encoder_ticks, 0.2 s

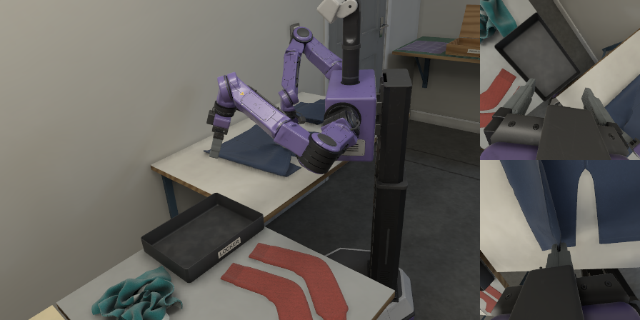R joints 131 31 56 139 -61 -61 141, 310 -59 109, 7 12 -99, -49 -86 -13, 4. L joints 152 81 57 112 -41 -119 82, 459 393 323, 34 0 -94, 20 -98 7, 94. Torso joints 708. Base. Camera 17 1539 900, 27 -85 -46, -96 -25 -10
3537,2401,2681,3626,1354,1354,3653,4,3782,2973,2697,3320,1583,695,2977,94,708,0,0,2048

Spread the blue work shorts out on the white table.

3544,2420,2672,3644,1343,1352,3651,2,3783,2972,2697,3319,1585,693,2977,94,707,0,0,2048
